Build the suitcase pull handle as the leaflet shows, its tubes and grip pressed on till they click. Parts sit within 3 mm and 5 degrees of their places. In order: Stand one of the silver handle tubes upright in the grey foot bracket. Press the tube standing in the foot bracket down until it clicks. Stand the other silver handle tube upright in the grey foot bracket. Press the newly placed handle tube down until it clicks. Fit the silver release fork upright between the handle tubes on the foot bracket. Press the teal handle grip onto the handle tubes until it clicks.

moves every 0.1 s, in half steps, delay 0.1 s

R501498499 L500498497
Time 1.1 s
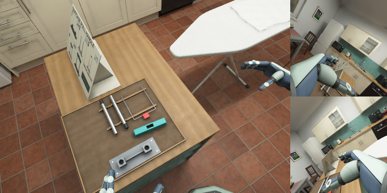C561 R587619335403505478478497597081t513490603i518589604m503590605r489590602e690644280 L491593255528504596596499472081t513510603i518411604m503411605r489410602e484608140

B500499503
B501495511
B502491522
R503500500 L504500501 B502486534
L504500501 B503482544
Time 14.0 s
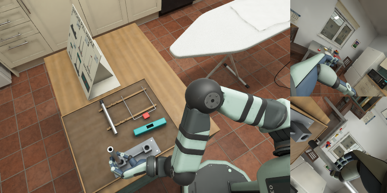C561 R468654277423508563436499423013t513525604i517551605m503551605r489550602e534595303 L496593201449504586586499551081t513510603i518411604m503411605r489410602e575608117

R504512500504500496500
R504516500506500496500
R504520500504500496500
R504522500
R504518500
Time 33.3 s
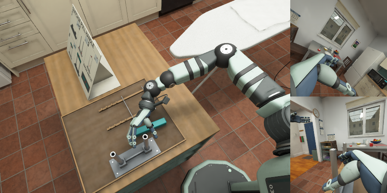C561 R493656293524553419414473458080t512493604i517586605m503585605r490586602e570622360 L496593201449504586586499551081t513510603i518411604m503411605r489410602e575608117

R504478494526498526500
R504482494526498526500
R504486494526498526500
R504490494526498526500e508486502
R504492492526498526500e504492500
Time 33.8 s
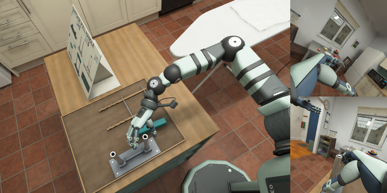C561 R493652292509575435422465448080t512493604i517586605m503585605r490586602e573615360 L496593201449504586586499551081t513510603i518411604m503411605r489410602e575608117

R504494492526498526500e504490500
R504498492526498526500
R506502490526498526500
R506504488526498526500
R506506488526498526500
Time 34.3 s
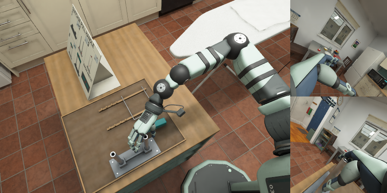C561 R493653290489589456432461438080t512493604i517586605m503585605r490586602e575612361 L496593201449504586586499551081t513510603i518411604m503411605r489410602e575608117

R504506490522498522500
R504508492518500518500
R504518494512500512500
R504526496
R502526500
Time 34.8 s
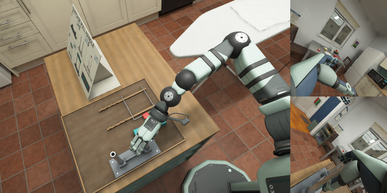C561 R493657288475592471439461431080t512493604i517586605m503585605r490586602e576611361 L496593201449504586586499551081t513510603i518411604m503411605r489410602e575608117

R502522500500500500500
R504528502
R504534502
hold
R504532502
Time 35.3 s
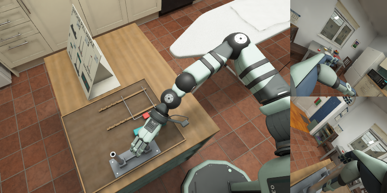C561 R493658288473592471440460431080t512493604i517586605m503585605r490586602e575612361 L497593201449504586586499551081t513510603i518411604m503411605r489410602e574608117

hold
hold
R504516502
R504498502
R502466502
R502430502
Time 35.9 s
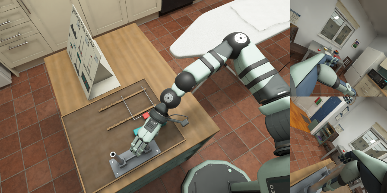C561 R493658288475593472439462430080t512493604i517586605m503585605r490586602e575611361 L496593201449505586586499551081t513510603i518411604m503411605r489410602e574608117

R506402502
R506398510502502500500t500503500m500497500r500498500
R506428542508508498500t500507500i500496500m500494500r500494500
R504470576514514498500t500510500i500493500m500491500r500491500
R504506594516520496500t500511500i500491499m500489500r500490500
